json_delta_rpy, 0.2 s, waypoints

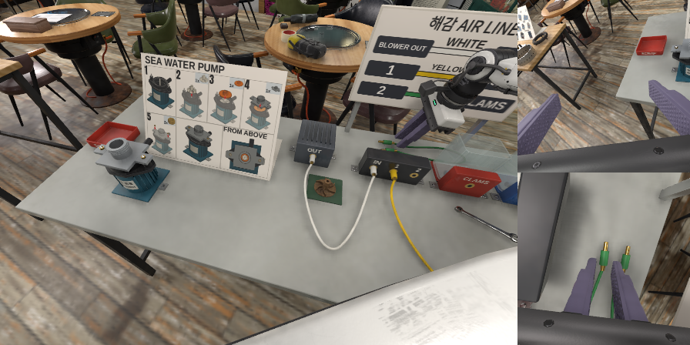R 500 -591 68, 24 4 -97, 89 -40 21, 22. L 361 470 366, 85 11 -51, -4 -96 -27, 128. Base. Head -17 50. Camera 143 -22 521, 61 -18 -77, -29 -96 0

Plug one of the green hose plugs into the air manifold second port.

{"right": {"position": {"x": 0.2, "y": -0.7, "z": -2.4}, "rotation": {"roll": -0.1, "pitch": -0.1, "yaw": -0.2}}, "left": {"position": {"x": 0.0, "y": -0.2, "z": 0.1}}, "base": {"forward": 0.1, "left": 0.0, "turn_left": 0.0}}
